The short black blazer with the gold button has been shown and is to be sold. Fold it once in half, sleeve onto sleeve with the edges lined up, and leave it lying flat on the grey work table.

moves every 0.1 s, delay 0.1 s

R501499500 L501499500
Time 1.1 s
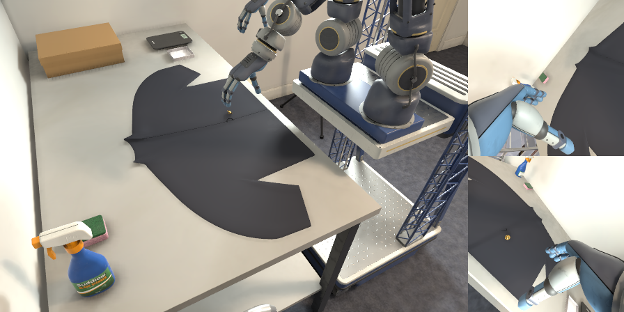C542 R519618559500600500410500456080t513490603i518589604m503590605r489590602e581518527 L505617439500600500589500545081t513510603i518411604m503411605r489410602e594521457

R501497500 L501496500
R501490501e500491500 L501490500e500491500
R501482501e500482500 L501482501e500482500
R501476500e501478499 L501476501e501478500
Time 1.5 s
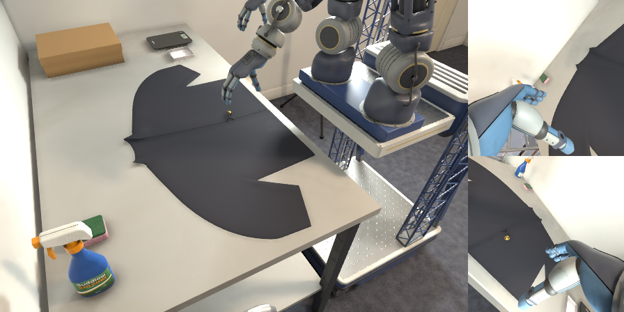C542 R519613560500600500410500456080t513490603i518589604m503590605r489590602e581514527 L505612439500600500589500545081t513510603i518411604m503411605r489410602e594517457

R501475500e502479498 L502474500e503479500
R501476501e502480498 L502475500e502479500
R502479500e500480500 L501479500e500480500
R502481500e499480501 L501481500e498480500
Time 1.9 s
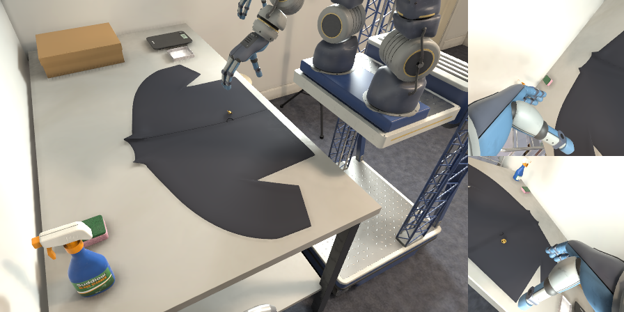C542 R520603559500600500410500456080t513490603i518589604m503590605r489590602e582505526 L505602439500600500589500545081t513510603i518411604m503411605r489410602e595507457

R501485500e496480504 L501485500e496481500
Re497488503 Le496489500
hold
hold
